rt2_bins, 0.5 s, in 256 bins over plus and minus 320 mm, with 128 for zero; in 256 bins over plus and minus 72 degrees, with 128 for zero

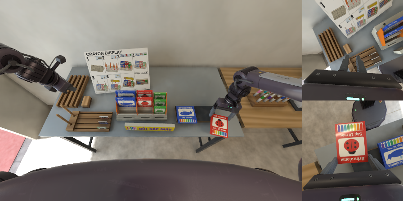R 441 -407 107, -23 7 -97, 25 97 1, 93. L 513 399 289, 39 0 -92, -53 -82 -22, 22. Base. Head 0 57. Camera 128 0 773, 54 0 -84, 0 -100 0

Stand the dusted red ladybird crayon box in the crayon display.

0 135 180 149 123 83 133 62 128 128 128 128 128 128 204 128 128 128 128 128
